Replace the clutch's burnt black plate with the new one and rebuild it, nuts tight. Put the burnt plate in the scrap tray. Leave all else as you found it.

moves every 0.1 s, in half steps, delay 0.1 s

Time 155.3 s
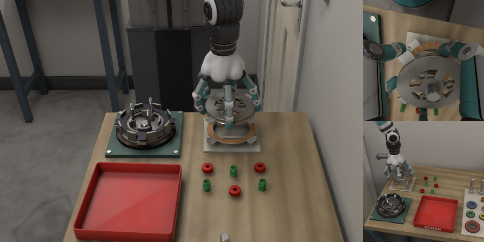C537 R517658480500600500568500426136t500443647i551482646m551569648r449568647l451482647e497506527

hold
hold
hold
R500510503m483485504
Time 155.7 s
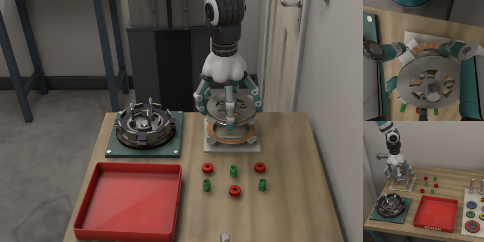C537 R517658480500600500567500426136t500443647i551482646m551569648r449568647l451482647e498506526

R500526503
R497538503r516485504
R497540503m485486504
R497534503t500503500
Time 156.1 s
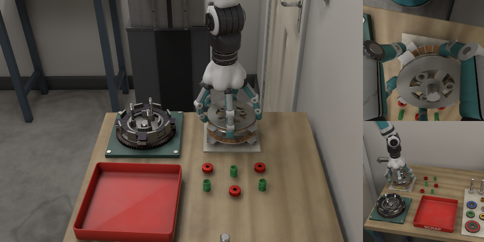C537 R517666480500600500567500426136t500443647i550482646m551569647r449568647l451482647e500512521

R499524501m484486504
R499516501m484485504
R499512501t500503500i487507498m488489504r512489504l513508498
R500506503t500501500i496502500m496496502r504496502l504503500
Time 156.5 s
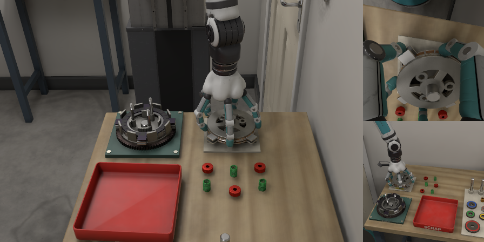C537 R517671480500600500567500426136t500443647i551482646m551569647r449568647l451482647e501515519

R499500501t500499500i501500500m500501500r500501500l499500500
hold
Rt500499500m500501500r500501500
Rt500499500i501500500l499500500
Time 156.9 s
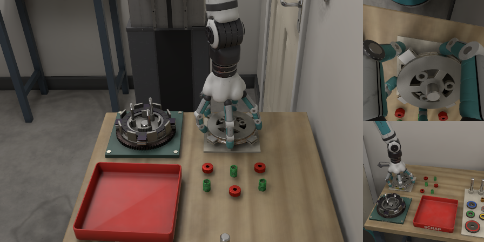C537 R517672480500600500567500426141t500441647i553481647m553571647r448570647l449482647e501516518

Rt500497500i503499500m501502499r499502500l497499500
Rt500491500i509498500m504506497r496506498l491498500
Rt500484500i514496500m506509494r494509495l485496500
Rt500483500i519495500m507511493r494510493l481495500
Rt500484500i519495500m507510492r494510492l480494500
Rt500487499i517495499m507510491r493510491l482495499
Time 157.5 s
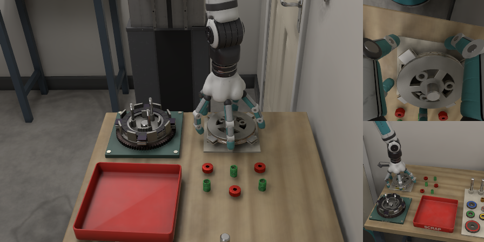C537 R517672480500600500567500426158t500424647i569477647m559580641r442579642l432477647e501516518

Rt500488499i514496499m507511491r492510491l485496499
Rt500489498i511497498m507511491r492510492l488497498
Rm505507495r495507495
Rt500497499m502502498r499503498
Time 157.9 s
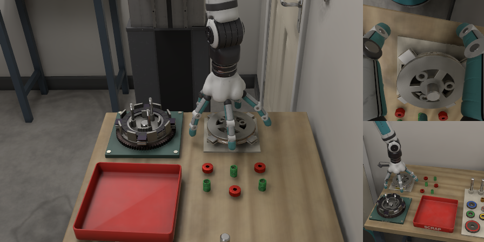C537 R517672480500600500567500426158t500408645i586472646m567593631r433591632l413472646e501516518

Rm499499501r501499501
Rm498497502r502497502
Rr502497502
Rm498497502r502497502
hold
Rm498497502r502498501
Rr502497502
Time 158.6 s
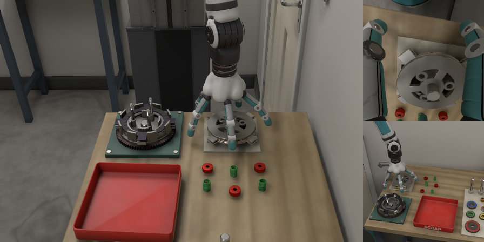C537 R517672480500600500567500426158t500407645i588472645m564588634r437587635l412471645e501516518

Rm498497502r502497502
Rm498497502r502497502
Rm498497502r502498502
Rm498497503r502498503
Rr502498503
Rm498498503r502497503
Rm498497502r502497502
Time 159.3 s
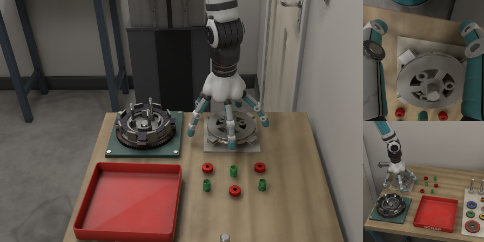C537 R517672480500600500567500426158t500407645i588472645m562585637r439584639l412471645e501516518

Rm498497502r502497502
Rm498497502r502497502
Rm498498502r502497502
Rm498498502r502497502
Rm498498502r502497502
Rm498497502r502497502
Rm498497502r502498502
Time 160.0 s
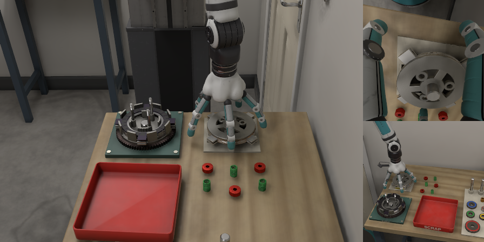C537 R517672480500600500567500426158t500407645i588472645m557580642r444578643l412471645e501516518

Rm498497502r501498502
Rm498497502r501498502
Rm498497502
Rm499498502r501498501
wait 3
R499480501500498500500t500498499i503499499m501501499r499502499l498499499
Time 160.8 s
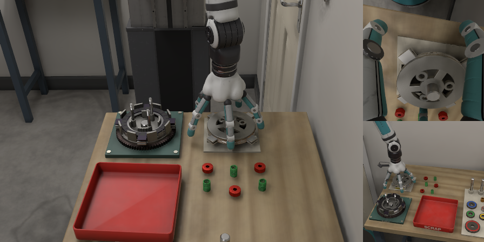C537 R517672480500600500567500426158t500407645i588472645m555576645r445575645l412471645e501516518

R499460501500496500500t500494497i506498497m503504497r497504497l495498497
R496446504500490500500t500493496i507498496m504505496r496506496l494498496
R491438502500484500500l495498496
R479442500500480500500
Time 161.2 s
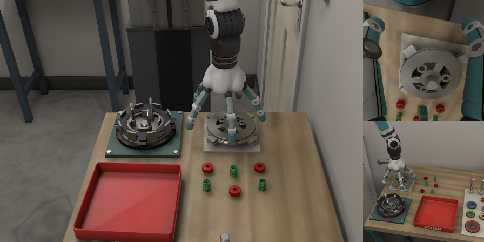C537 R517663480500600500571500430158t500401642i593470642m558579642r442579642l407470643e498508525

R464450502500476500500i501499499
R449452500500474500500
R436454500500474500500
R419466499500474500500
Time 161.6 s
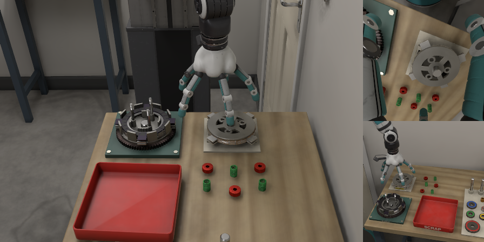C537 R510653480500600500582500442158t500400641i595469641m559581641r441581641l405469641e493502530

R406478500501474501500
R400488498501474501500
R398496497500472500500
R400500498499472501500
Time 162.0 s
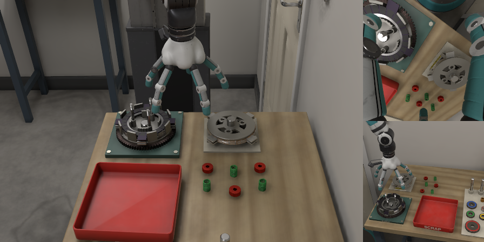C537 R487647479501600500593499463158t500400641i595469641m559581641r441581641l405469641e479498533

R404500500499474501500
R421500501501474501500
R439500501501474501500
R455500500499478501500
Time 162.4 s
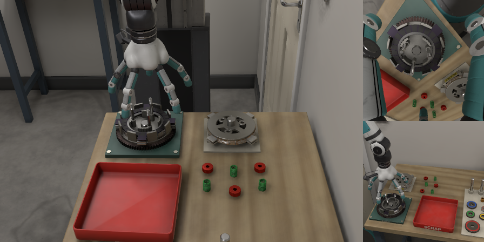C537 R468648479501600501598499482158t500400641i595469641m559581641r441581641l405469641e471498532

R463502501499484501500
R469506501499488501500
R474510501
R486506502500498500500
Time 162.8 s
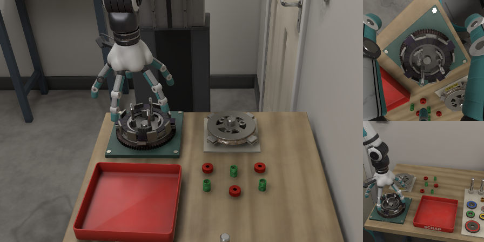C537 R461649479500600500600500494158t500400641i595469641m559581641r441581641l405469641e468499532

hold
hold
hold
hold
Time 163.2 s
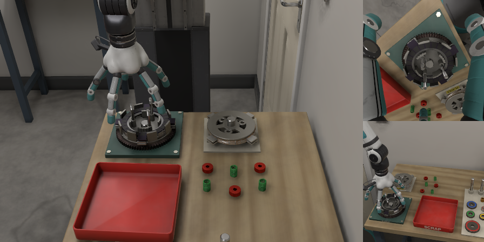C537 R460650479500600500600500495158t500400641i595469641m559581641r441581641l405469641e467500531

R499514501
R499530501
R499542501
R499548501
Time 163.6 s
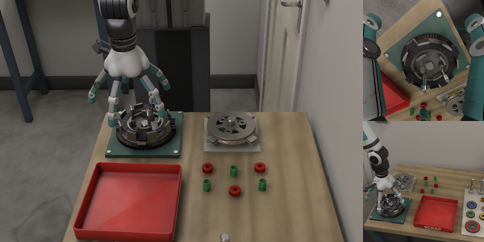C537 R460653479500600500600500495158t500400641i595469641m559581641r441581641l405469641e467502528

R500544503
R500536503
R499528501
R499522501
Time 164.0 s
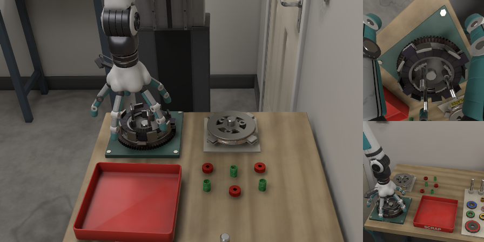C537 R460663479500600500600500495158t500400641i595469641m559581641r441581641l405469641e466508521

R500514503
R499506501
hold
hold
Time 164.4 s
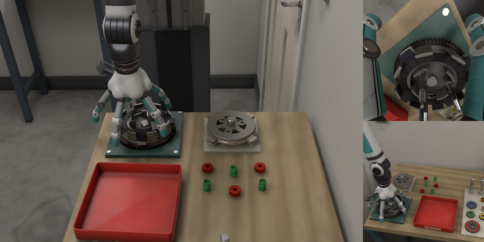C537 R460667479500600500600500495158t500400641i595469641m559581641r441581641l405469641e465510519

hold
Rt500505503i496502503m497497503r503496503l503501502
Rt500508505i493503505m495494505r505493505l506502504
Rt500511505i490504505m493491505r507491505l509503505
Rt500511504i489504504m493490504r507490504l511504505
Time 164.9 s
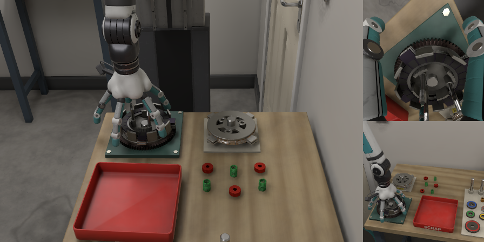C537 R460667479500600500600500495158t500405644i591471644m556577644r444577644l408470643e465510519

Rt500508502i488504502m493490502r507490502l511504503
Ri490503501m494492501r506492501l509503502
Rt500503500i490503500m500500501r499500500l508503500
Rt500504500i491503500m500501501r499501501l509503500
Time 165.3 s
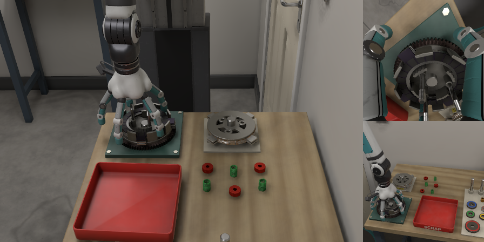C537 R460667479500600500600500495155t500415647i577475647m551569646r450569646l421474647e465510519

R497498503t500506500i490503500l510503500
Rt500508500i490503500l510503500
Rt500509499i489503500l510503500
Rt500508499i490503500r501500500l511504500
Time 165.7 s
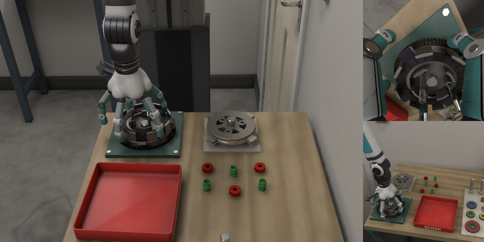C537 R460667479500600500600500495151t500425647i564479647m552571647r448571647l434478647e465510519

Rt500506500i489503500r501500500l511504500
Rt500505500i489504500r500501500l511504500
Rt500505500i489504500r499500500l511503500
Rt500505500i489504500r499500500l511503500
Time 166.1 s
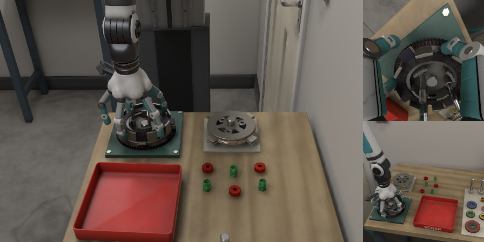C537 R460667479500600500600500495147t500432647i552483647m552571647r448572646l446482647e465510519

Rt500505500i501500500r500499500l511504500
Rt500505500l499500499
Rt500506500r501499500l498500499
Rt500505500
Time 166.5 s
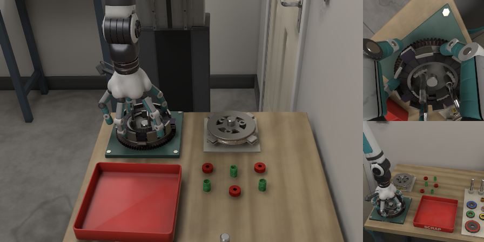C537 R460667479500600500600500495144t500437647i553483647m552572646r448571646l449483647e465510519

Rt500504500
Rt500503500l499500500
hold
Rt500502500
hold
Rt500492500i497501499m498497501r503496501l503501500
Rt500497500i489504498m492489504r508489504l511504499
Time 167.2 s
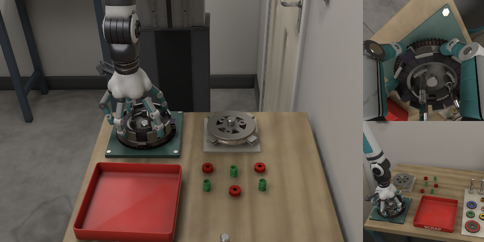C537 R460667479500600500600500495140t500442647i553483647m552571646r448571646l447483646e465510519

Rt500504499i482506496m487483505r513483505l518506497
Rt500510499i480507496m486481505r514481505l519507496
hold
Rm486482504r514482504
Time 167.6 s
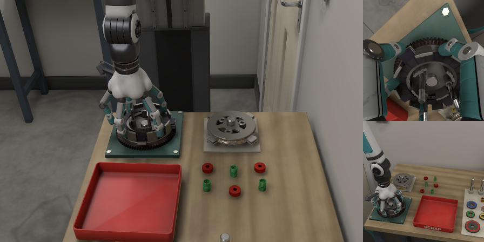C537 R460667479501600500600499495136t500442646i550482646m551568647r449568647l450482646e465510519

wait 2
R499498501m486483504
R501498501i482509496
hold
R499496501m485484504
R499494501r515483504
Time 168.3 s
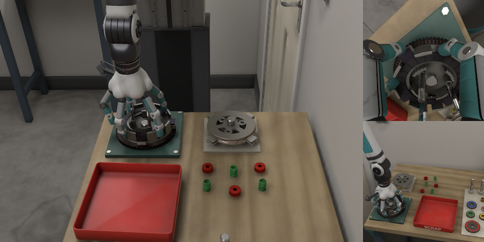C537 R460666479500600500600500495135t500442646i550481646m551568647r449568647l450482646e466510519

R499492501
R499488501
R499486501
R500486503r515484504
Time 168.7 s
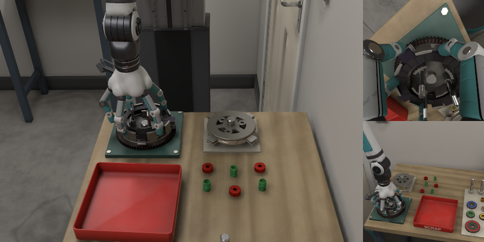C537 R460664479500600500600500495135t500442646i550481646m551568647r449568647l450482646e466509520

R500484503
R497478503l518509496
R497472503
R500466503
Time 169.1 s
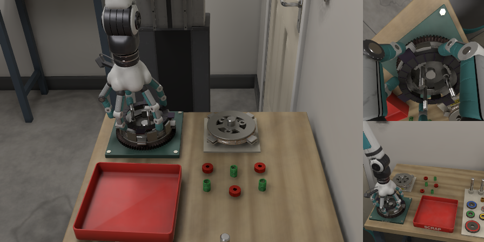C537 R460661479500600500600500495135t500442646i550481646m551568647r449568647l450482646e466507522

R500464500
R499464501
R499464501m485485504
R500468503
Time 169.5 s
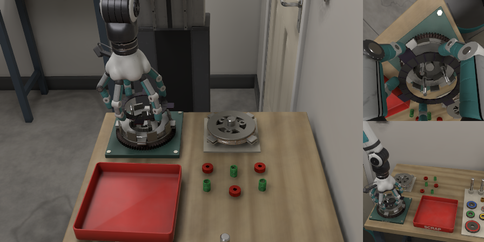C537 R460653479500600500600500495135t500442646i550481646m551568647r449568647l450482646e467502527

R500472503
R497482503r516484504
hold
hold
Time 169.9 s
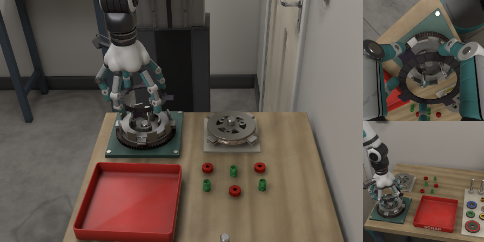C537 R460649479500600500600500495135t500442646i550482646m551568647r449568647l450482646e468499532

hold
R501498483
R500496460500504500500i482510496
R498496438500516500500
R499496421500528500500
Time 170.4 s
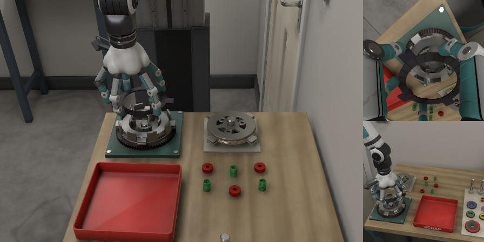C537 R460648474500600500600500493135t500442646i550482646m551568647r449568647l450482646e468500530

R498496411500534500500
R498498408500538500500r516485504
R500506406499538499500
R498518408497538500500
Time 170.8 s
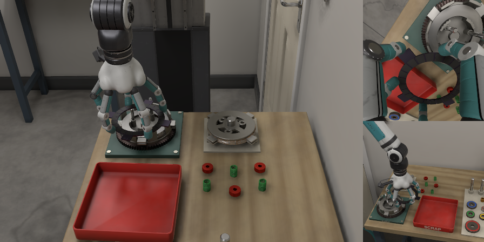C537 R460648452500600501594500465136t500442646i550482646m551568647r449568647l450482646e468511518

R497532412499538501500
R498540416499538501500m484485504
R500544422499536499500
R499540429499536499500
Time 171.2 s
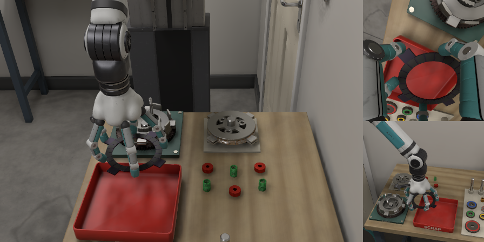C537 R460656432500600501580501440136t500442646i550482646m551568647r450568647l450482646e467527506

R498530446497532500500l517510496
R499520466497524500500
R500508484497512500500
R499500496499504501500
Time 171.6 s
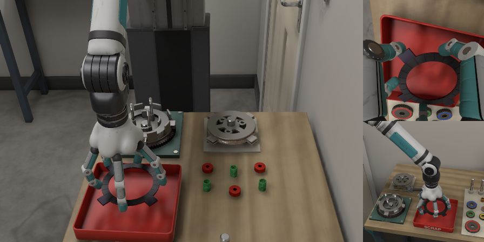C537 R459663422500600500566500425136t500442646i550482646m551568647r450568647l450482646e467536502

Rt500505500
hold
R500500503
R499516501
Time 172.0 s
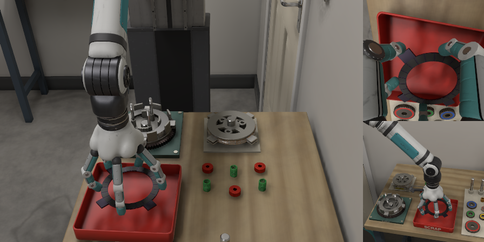C537 R459663421500600500564500424136t500442647i550482646m551568647r450568647l450482646e467537501

R499532499
R499542499r517485504
R499542501
R498530504r516485504
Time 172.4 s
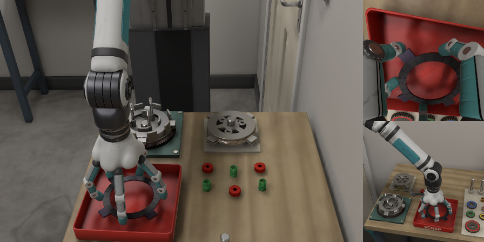C537 R459672421500600500565500424136t500442647i550482646m551568647r450568647l450482646e467543499

R498518504t500504500i487507498m488489504r512489504l513507498
R500508503t500501500i495502500m496496502r504496502l505502500
Rt500499500i501500500m501500500r499500500l499500500
hold
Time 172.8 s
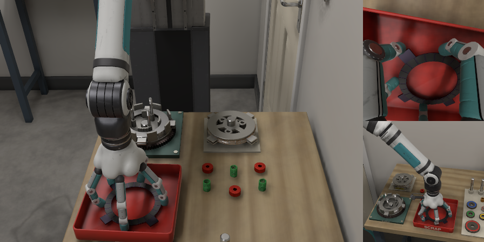C537 R460675421500600500565500424137t500442647i551482647m551569647r449569647l449482646e467545498

Rt500499500i501500500m500501500r500501500l499500500
Rt500499500
R499496501500498500500t500497500i502499500m501502500r499502500l498499500
R499484501t500489501i508498500m503506498r496506498l492498500
R499470501t500484501i515496500m505508495r495508496l485496500
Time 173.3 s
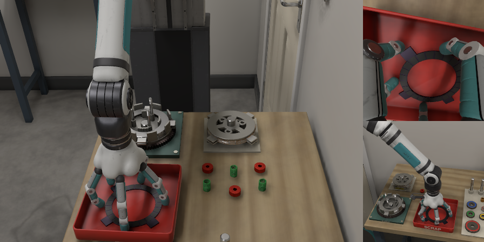C537 R460674421500600500565500424143t500439647i553481647m553571647r448571647l447482646e467545498

R497454503t500482500i520495500m506510493r494509494l481495500
R498446504t500483499i522494500m507510492r493510492l478494500
R500450503t500485499i520494500m508511491r493510491l480494500
R500464503t500487498i516495498m508511491r492511491l483495498
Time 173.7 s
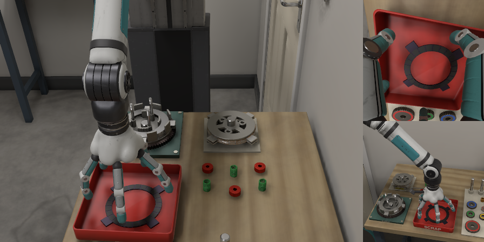C537 R459663421500600500565500424158t500415647i579474647m561584638r439583639l421474647e467537501

R499482501t500489496i512497496m507510492r493510492l488496496
Rt500493497r496506495
Rm502502498r499502498
Rm499499500r501499500
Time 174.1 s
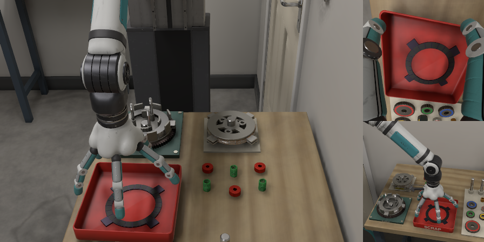C537 R459661421500600500565500424158t500404643i591471643m567593631r434591632l409471643e467536501

Rm498498502r501499501
R501496504m498498502r501499501
R510488515m499498501r501499501
R525480528m498497501r502498501
R543468545m498497501r502497502
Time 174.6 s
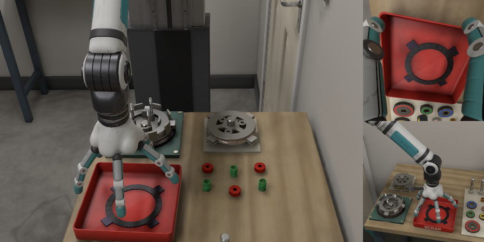C537 R461660423500600500565500424158t500404643i591471643m565589634r435589634l409470643e469532503

R555460556m499498502r502497502
R561456563m499499501r501497502
R564458566501498499500m499498502r502497502
R567466569m498498502r502497502
